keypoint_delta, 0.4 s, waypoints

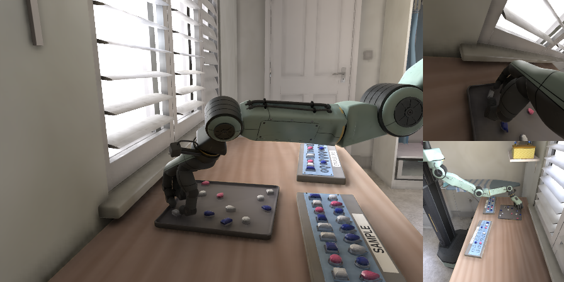R -86 319 675, -9 99 -6, -57 0 82, 14, tips 22 33 129, 23 79 131, 8 53 89, -13 49 80. Base. Camera 333, -1 22 97, 100 3 0

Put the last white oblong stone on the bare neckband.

R486501492518502519524502512t500500500i500500500m500500500r500500500 B500500500
